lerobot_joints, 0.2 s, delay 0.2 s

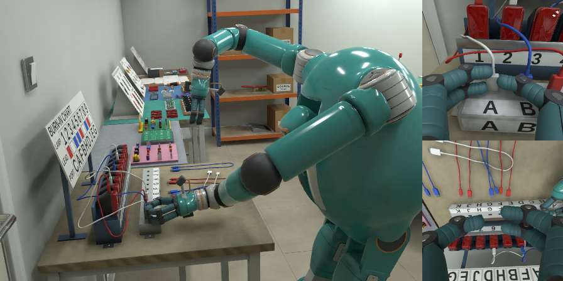R joints 102 79 -80 121 96 -80 -25, 421 -225 239, 19 1 -98, 0 100 1, 19, tips 0 -18 130, 12 17 131, -12 18 131. L joints 72 20 -98 83 -19 -85 -153, 590 12 54, 99 2 -12, 2 -100 -2, 7, tips 0 14 129, 12 -8 131, -12 -13 131. Torso joints 481. Base. Camera 521 1140 587, -11 -95 -29, -99 12 -4
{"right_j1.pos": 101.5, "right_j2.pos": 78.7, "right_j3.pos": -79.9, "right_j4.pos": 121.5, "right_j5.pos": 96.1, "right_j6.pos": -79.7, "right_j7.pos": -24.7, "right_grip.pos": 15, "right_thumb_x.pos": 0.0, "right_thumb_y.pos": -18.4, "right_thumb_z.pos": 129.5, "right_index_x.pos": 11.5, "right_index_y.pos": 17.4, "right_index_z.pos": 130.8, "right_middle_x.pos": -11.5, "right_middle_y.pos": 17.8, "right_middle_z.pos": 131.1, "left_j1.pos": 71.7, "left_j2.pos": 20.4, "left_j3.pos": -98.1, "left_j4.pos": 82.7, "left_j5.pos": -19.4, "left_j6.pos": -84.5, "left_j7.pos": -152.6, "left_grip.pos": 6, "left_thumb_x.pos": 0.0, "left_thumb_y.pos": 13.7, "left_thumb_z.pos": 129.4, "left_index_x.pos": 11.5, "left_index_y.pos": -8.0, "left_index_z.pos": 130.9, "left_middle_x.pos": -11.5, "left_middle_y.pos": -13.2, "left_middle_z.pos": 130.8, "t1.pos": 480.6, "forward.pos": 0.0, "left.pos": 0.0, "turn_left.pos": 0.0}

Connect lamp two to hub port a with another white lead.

{"right_j1.pos": 101.7, "right_j2.pos": 78.8, "right_j3.pos": -79.8, "right_j4.pos": 121.4, "right_j5.pos": 96.2, "right_j6.pos": -79.9, "right_j7.pos": -24.8, "right_grip.pos": 15, "right_thumb_x.pos": 0.0, "right_thumb_y.pos": -18.1, "right_thumb_z.pos": 129.6, "right_index_x.pos": 11.5, "right_index_y.pos": 16.9, "right_index_z.pos": 131.0, "right_middle_x.pos": -11.5, "right_middle_y.pos": 18.2, "right_middle_z.pos": 131.1, "left_j1.pos": 71.7, "left_j2.pos": 19.9, "left_j3.pos": -97.7, "left_j4.pos": 82.1, "left_j5.pos": -18.5, "left_j6.pos": -84.8, "left_j7.pos": -153.0, "left_grip.pos": 0, "left_thumb_x.pos": 0.0, "left_thumb_y.pos": -0.2, "left_thumb_z.pos": 120.3, "left_index_x.pos": 11.5, "left_index_y.pos": 3.0, "left_index_z.pos": 123.9, "left_middle_x.pos": -11.5, "left_middle_y.pos": -0.3, "left_middle_z.pos": 124.2, "t1.pos": 479.8, "forward.pos": 0.0, "left.pos": -0.1, "turn_left.pos": 0.0}
